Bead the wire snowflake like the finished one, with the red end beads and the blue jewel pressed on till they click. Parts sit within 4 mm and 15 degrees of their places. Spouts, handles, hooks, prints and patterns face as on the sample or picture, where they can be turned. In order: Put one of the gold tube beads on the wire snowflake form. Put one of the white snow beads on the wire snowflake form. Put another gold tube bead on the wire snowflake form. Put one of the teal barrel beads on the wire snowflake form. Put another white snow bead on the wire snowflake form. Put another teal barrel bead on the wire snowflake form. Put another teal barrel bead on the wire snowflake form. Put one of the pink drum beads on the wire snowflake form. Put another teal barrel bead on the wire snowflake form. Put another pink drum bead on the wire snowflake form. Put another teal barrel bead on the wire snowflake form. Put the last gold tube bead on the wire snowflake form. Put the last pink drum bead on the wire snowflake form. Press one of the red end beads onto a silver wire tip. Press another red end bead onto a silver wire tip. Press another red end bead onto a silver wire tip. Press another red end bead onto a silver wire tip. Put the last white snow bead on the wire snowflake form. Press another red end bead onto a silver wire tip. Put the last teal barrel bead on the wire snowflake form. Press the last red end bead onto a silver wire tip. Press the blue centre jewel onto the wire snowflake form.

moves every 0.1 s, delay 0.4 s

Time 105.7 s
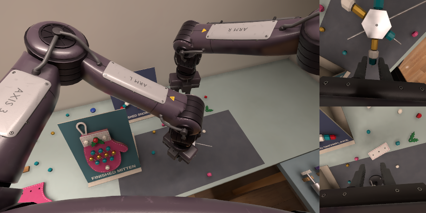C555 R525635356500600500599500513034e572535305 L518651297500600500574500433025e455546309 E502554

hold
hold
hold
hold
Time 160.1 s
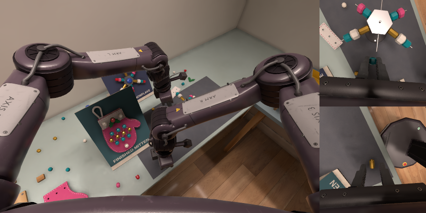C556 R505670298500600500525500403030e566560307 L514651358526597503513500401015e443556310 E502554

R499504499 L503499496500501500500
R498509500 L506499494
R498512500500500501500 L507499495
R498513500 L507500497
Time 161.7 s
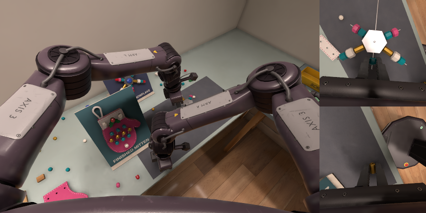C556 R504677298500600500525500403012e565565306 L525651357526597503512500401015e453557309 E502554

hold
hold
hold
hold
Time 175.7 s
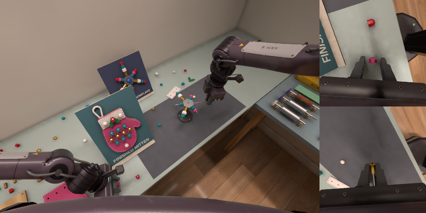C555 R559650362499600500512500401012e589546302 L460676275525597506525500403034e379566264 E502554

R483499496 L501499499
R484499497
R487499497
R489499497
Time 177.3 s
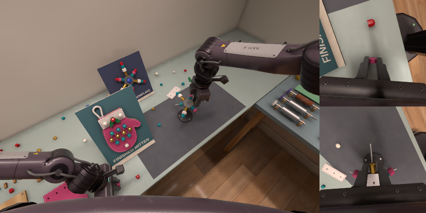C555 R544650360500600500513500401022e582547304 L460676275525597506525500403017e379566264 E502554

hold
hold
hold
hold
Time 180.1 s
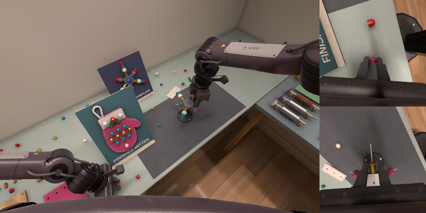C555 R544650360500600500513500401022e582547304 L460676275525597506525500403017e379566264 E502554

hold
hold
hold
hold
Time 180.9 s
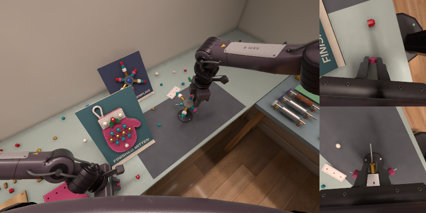C555 R544650360500600500513500401022e582547304 L460676275525597506525500403017e379566264 E502554

R501491498 L500492499
R501482496 L500482501
R504472490500496500500 L504468507
R510468480500490500508 L509457516500501500500
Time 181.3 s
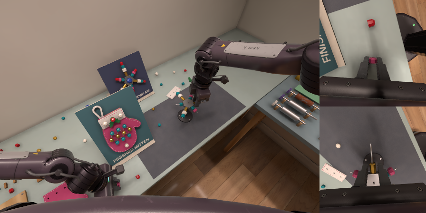C555 R544650360500600500513500401022e582547304 L460676275525597506525500403017e379566264 E502554

R516478463500484500500 L517455528
R521494447500479500500 L524458538500502501500e517487541
R518506441500475500500 L528463545500503501500e525485548
R511511439500473500500 L529467548
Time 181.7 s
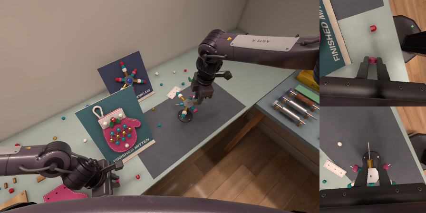C555 R545641357500600500517500401022e585543303 L462665278526596506525500403017e378563262 E502554

R501512438499471500500e521498483 L530471548500502500500
R491512439499470500500e513505490 L530474549500503500500
R481511442500470500500e506513497 L531477550501503500500
R473511446500469500500 L532480552501502500500
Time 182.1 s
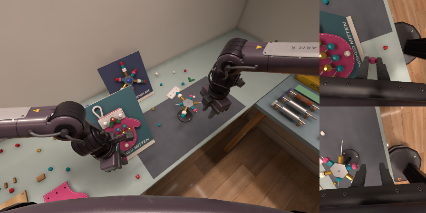C555 R552640335500600501549501413030e601537293 L471648296525597505522500402017e383557276 E502554

R466510452500469500500 L534485552501502500500
R459509458500469500500 L535489552500503499500
R453509464499469500500 L536496551500503499500
R448509470499469500500 L536504550501502500500
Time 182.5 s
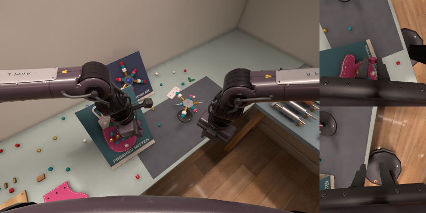C555 R547645309499600501582501443030e609539288 L485637318525597505518500402017e397552292 E502554

R445509476500469500500e435509528 L535516544501502500500
R442510480500470500500e431508522 L533525536
R440511484500471500500 L526530523501501500500
R440512487500473500500 L518530512
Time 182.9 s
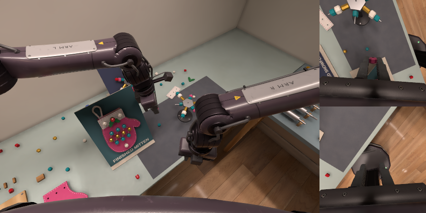C555 R529649292500600500599500488030e595543298 L501634341525597503514499401017e416550304 E502554

R442516490501475501500 L510524504
R445520493500478501500 L504515501
R457524495500483500500 L501506500
R472524498501488501500e477526493
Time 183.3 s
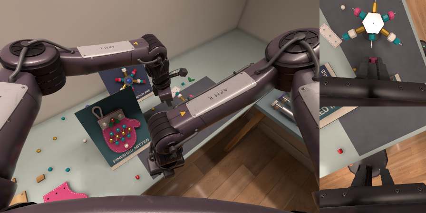C556 R503655284500600500594500533030e565547307 L514645355525597502512499401017e438554309 E502554

R487520499501494501500e494525496
R497513499500498501500e501517498 L501500499
R500506500e502509499
hold
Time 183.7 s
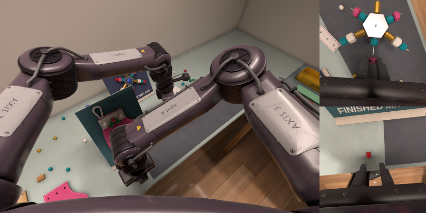C555 R482664281500600500580500560030e542555305 L517650356525597503512500401017e445558310 E502554

hold
hold
hold
hold
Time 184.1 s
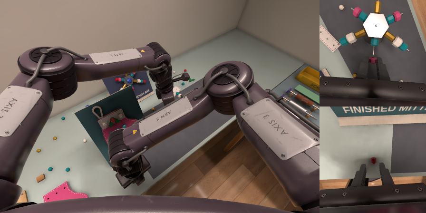C556 R480669281499600500578500563030e539563304 L516650356525597503512500401017e444558310 E502554

L500499498
hold
hold
hold
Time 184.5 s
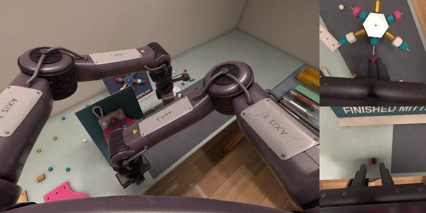C555 R480669282499600500578500563030e539563304 L516650356525597503512500401017e444558310 E502554

hold
R501500499
hold
hold
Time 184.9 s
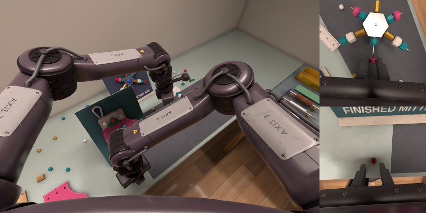C555 R480669282499600500578500563030e540563304 L516650356525597503512500401017e444558310 E502554

hold
hold
hold
hold
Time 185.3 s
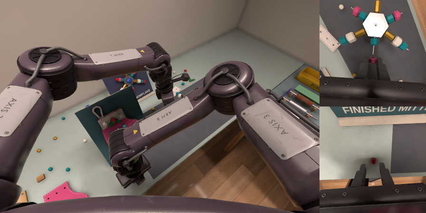C555 R480669282499600500578500563030e540563304 L516650356525597503512500401017e444558310 E502554

hold
hold
hold
R501504500500501500500e502507499 L501500499
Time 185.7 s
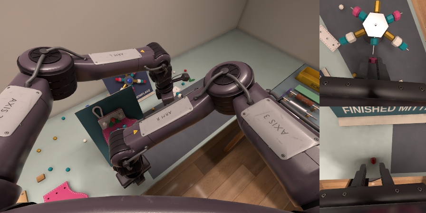C555 R480669282499600500578500563030e540563304 L516650356525597503512500401017e444558310 E502554

R501509501500503500500e503514498 L502500499
R501513501500503500500e505519497 L503499499
R501514500500502500500 L504499500
R501511499 L505499500
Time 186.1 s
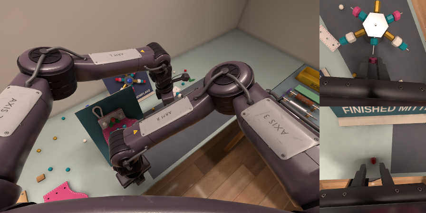C555 R480669282499600500578500563030e540563304 L516650356525597503512500401017e444558310 E502554

R501507499 L505499499
L506499499
R500500499500500500470 L507499499
L508499499
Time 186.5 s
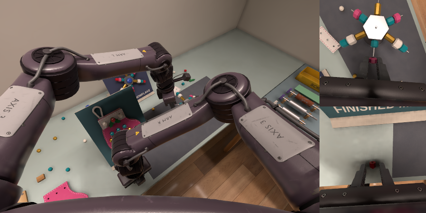C555 R480675282500600500580500560030e541569303 L517651357525597503512500401017e445558310 E502554

L508499499
L507499500
L505499499501500500510
L503499499
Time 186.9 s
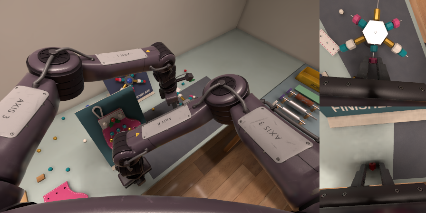C555 R480677282500600500580500560030e541570303 L520651357525597503512500401017e448559310 E502554

hold
hold
hold
hold
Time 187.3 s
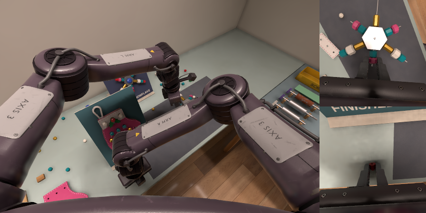C555 R480677282500600500580500560013e540570303 L523651357525597503512500401017e451559309 E502554

hold
hold
hold
hold
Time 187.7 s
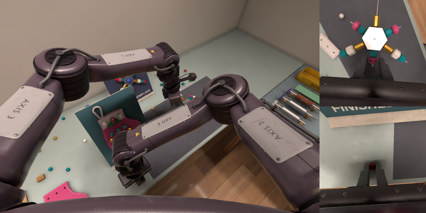C555 R480677282500600500580500560013e541570303 L523650357525597503512500401027e451559309 E502554

hold
hold
hold
hold
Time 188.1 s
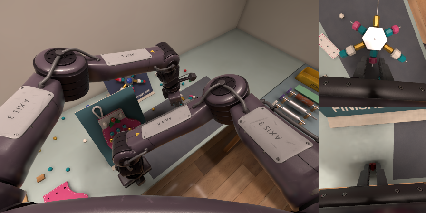C555 R480677282500600500580500560013e541570303 L523650357525597503512500401027e451559309 E502554

hold
hold
hold
hold
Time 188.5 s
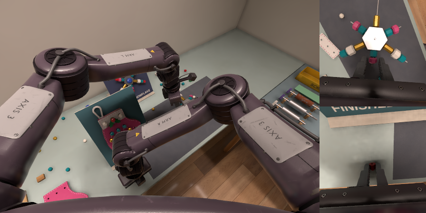C555 R480677282500600500580500560013e541570303 L523650357525597503512500401027e451559309 E502554

hold
hold
hold
hold
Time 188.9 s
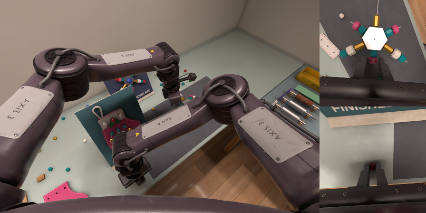C555 R480677282500600500580500560013e541570303 L523650357525597503512500401027e451559309 E502554

hold
hold
hold
hold
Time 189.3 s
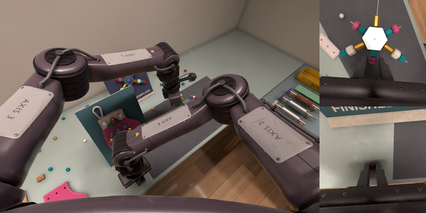C555 R480677282500600500580500560013e541570303 L523650357525597503512500401027e451559309 E502554

hold
hold
hold
hold
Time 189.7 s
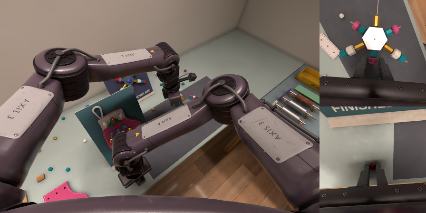C555 R480677282500600500580500560013e541570303 L523650357525597503512500401027e451559309 E502554

hold
hold
hold
hold
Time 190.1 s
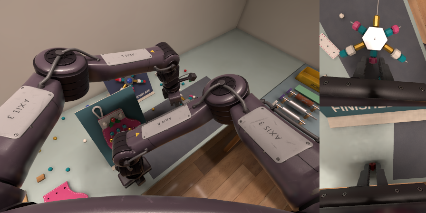C555 R480677282500600500580500560013e541570303 L523650357525597503512500401027e451559309 E502554

hold
hold
hold
hold
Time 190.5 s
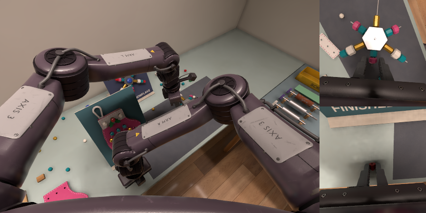C555 R480677282500600500580500560013e541570303 L523650357525597503512500401027e451559309 E502554

hold
hold
hold
hold
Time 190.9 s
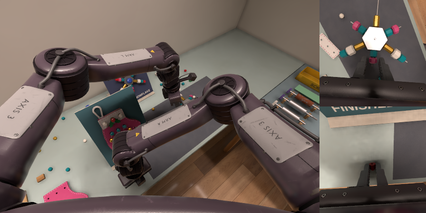C555 R480677282500600500580500560013e541570303 L523650357525597503512500401027e451559309 E502554

hold
hold
hold
hold
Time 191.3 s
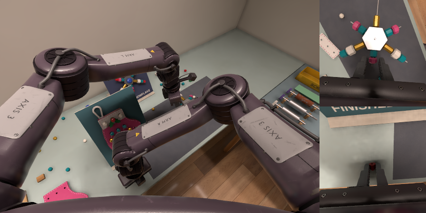C555 R480677282500600500580500560013e541570303 L523650357525597503512500401027e451559309 E502554

L498495499500499500500
L495490501500498500500
L487481506500494501500
L478473511499489502503
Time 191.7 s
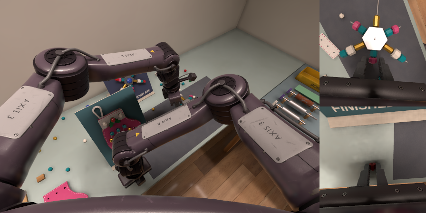C555 R480677282500600500580500560013e541570303 L523650357525597503512500401027e451559309 E502554

L466466517499482503500
L456465519498477504500
L449467519498475504500
L446471516498474503500e474482497
